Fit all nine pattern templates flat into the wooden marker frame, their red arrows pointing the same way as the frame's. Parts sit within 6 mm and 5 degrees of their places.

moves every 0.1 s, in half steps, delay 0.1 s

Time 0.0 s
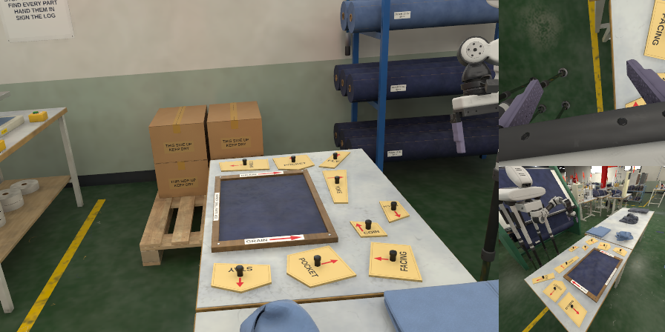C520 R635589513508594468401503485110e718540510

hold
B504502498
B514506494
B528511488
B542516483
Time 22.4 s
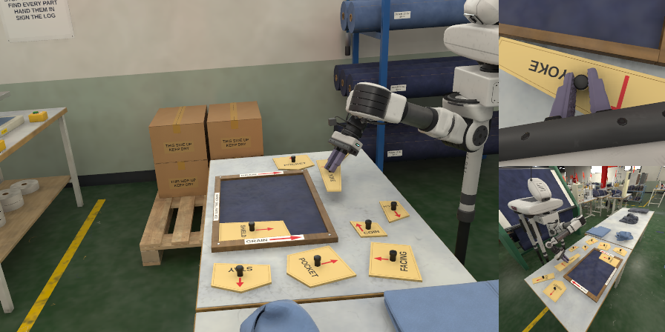C520 R556637613443577471455500589017e574564545

R389492485499498502500
R389500485
R389500485
R389500485502498501500
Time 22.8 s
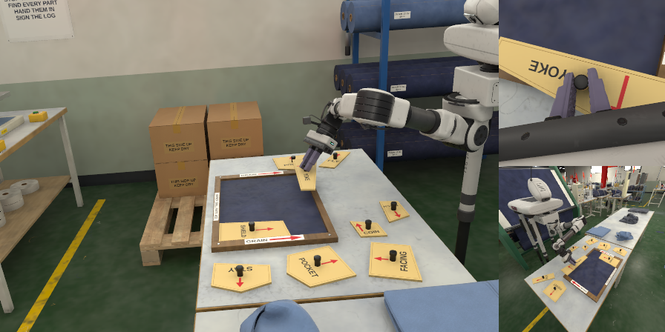C520 R534635611444577470453501588017e575567540

R387500485
R386500486499498502500
R388500487
R388500487
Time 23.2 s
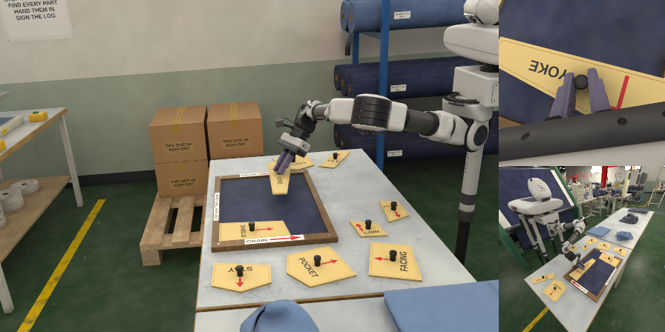C520 R511635607444577469452500588017e573570541

R389500485502498501500
R388504487
R392510489
R406522491499500502500
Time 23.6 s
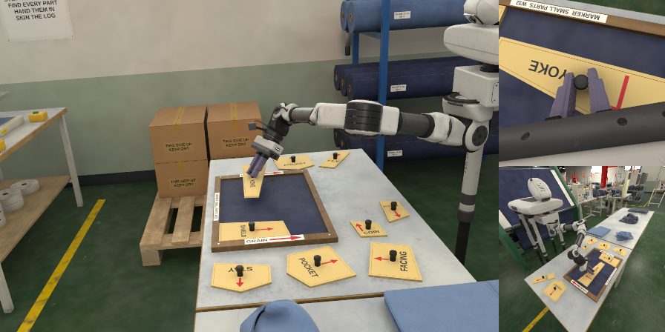C520 R489635605445577469450500587017e569575547

R425532492
R453536497499500502500
R477532499
R493518501
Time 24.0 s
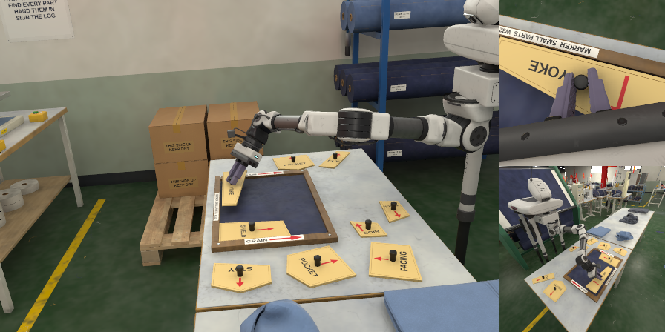C520 R473640603445577468450500587017e565582554

R497506503
hold
hold
R502500501
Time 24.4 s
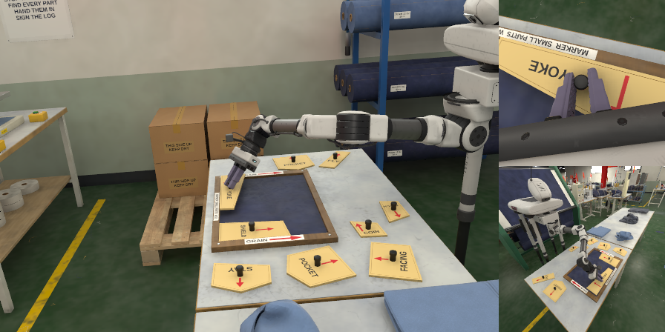C520 R472643603445577468450500587017e565584555

R502502501
R503508499
R503514499
R501518498
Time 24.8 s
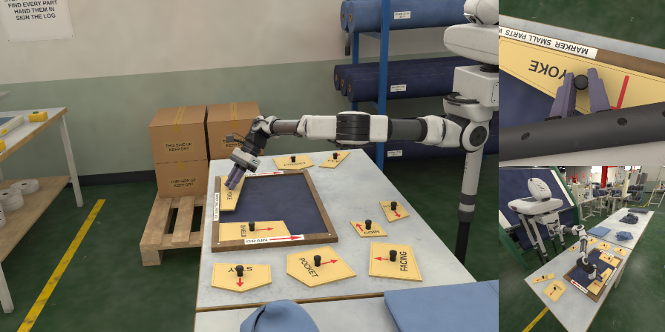C520 R472644603445577468450500587017e565584555

R497516503
R492512508
R492508508
R497506503
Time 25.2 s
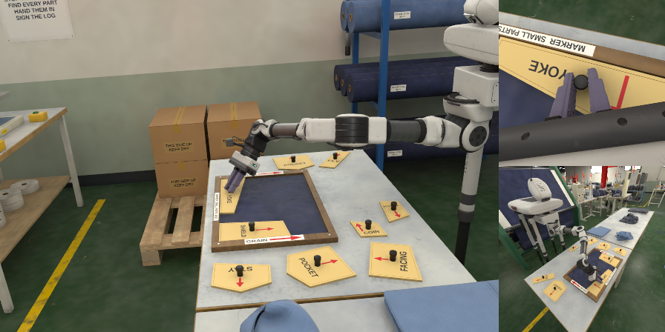C520 R471647604445577468450500587017e564586555

hold
hold
R500500500
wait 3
R500500500500500500523
hold
hold
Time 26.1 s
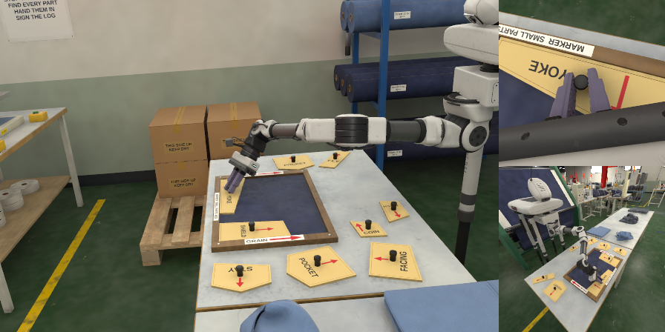C520 R471647604445577468450500587017e564586556

hold
hold
hold
R500494500
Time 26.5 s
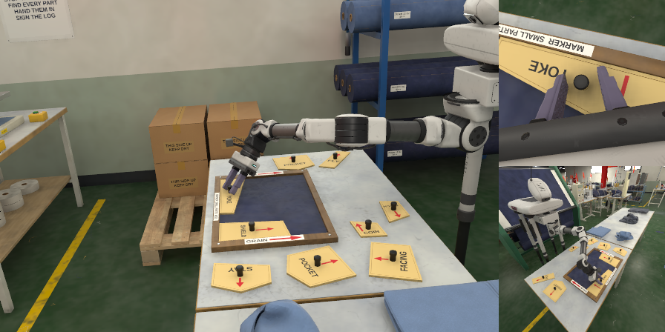C520 R471647604445577468450500587040e564586556

R500480500
R509462495500498500500
R528448481500492500500
R549446467500484500500
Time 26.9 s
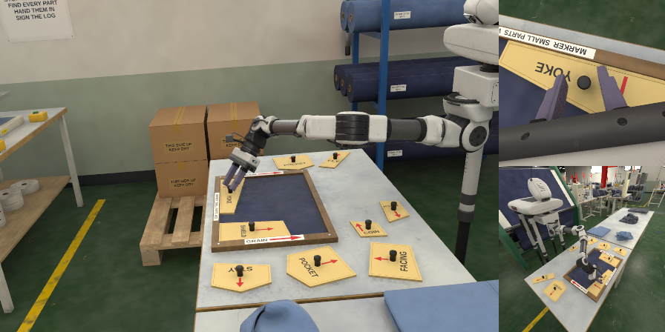C520 R473642603445577467449500586040e565584555

R572458453500478500500
R588476442500474500500
R597492435501472498500
R597498435501470498500
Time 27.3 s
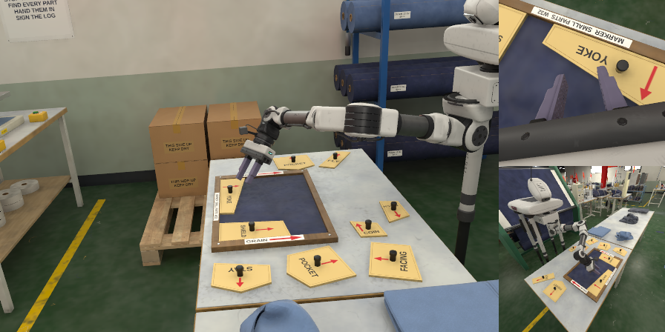C520 R487635593450577460437499578040e569576546

R597502435501470498500
R597502435501470498500
R600500434501470498500
R600502434499468497500
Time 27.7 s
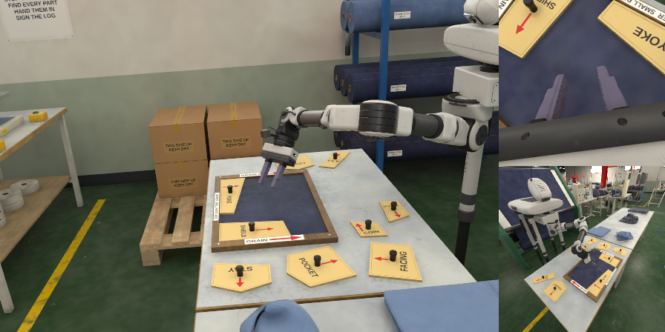C520 R506635580459577451423499564040e576572533

R599502436498468499500
R599500436500470500500
R599500436501470498500
R600502434501470498500
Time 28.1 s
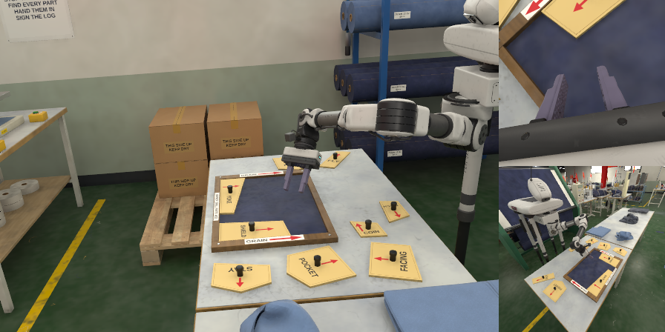C520 R526635567469577444412499547040e584569523

R598502438501470498500
R599500436501470498500
R599500436501470498500
R599502436501470498500
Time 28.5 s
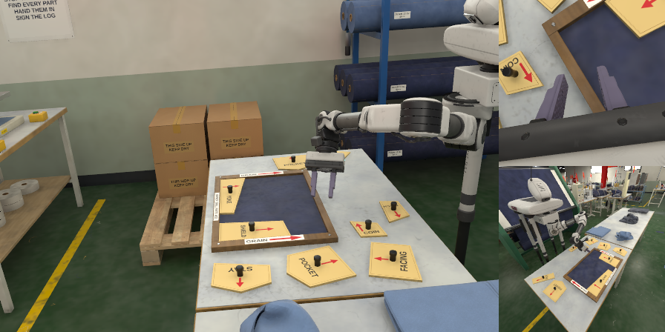C520 R545635554482578440404499528040e596567512

R599502436498470499500
R593506440498470499500
R583510448501474498500
R566516458501480498500
